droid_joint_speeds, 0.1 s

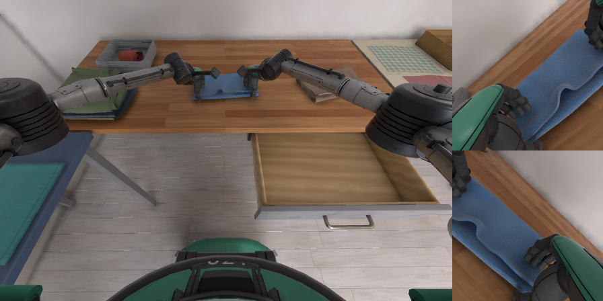R joints 82 22 -87 54 60 -37 30, 730 -99 827, 13 6 -99, 96 25 14, 50, tips 15 14 124, 21 80 125, 4 80 125, -12 80 122, -27 82 109. L joints 85 26 -94 65 46 -43 57, 711 105 830, 15 -3 -99, -98 8 -15, 50, tips 15 -15 125, 21 -80 125, 4 -79 125, -13 -80 122, -27 -82 109. Torso joints 230. Base. Head 0 49. Camera 137 0 1267, 55 0 -84, 0 -100 0

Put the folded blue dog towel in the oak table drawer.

[0.04, 0.01, -0.14, 0.00, 0.06, 0.11, 0.02, 0.48, 0.000, 0.000, 0.000, 0.000, 0.000, 0.000, 0.000, 0.000, 0.000, 0.000, 0.000, 0.000, 0.000, 0.000, 0.000, -0.01, -0.01, 0.00, -0.01, -0.01, 0.01, 0.00, 0.48, 0.000, 0.000, 0.000, 0.000, 0.000, 0.000, 0.000, 0.000, 0.000, 0.000, 0.000, 0.000, 0.000, 0.000, 0.000, 0.003, 0.000, 0.000, 0.00, 0.00, 0.00]
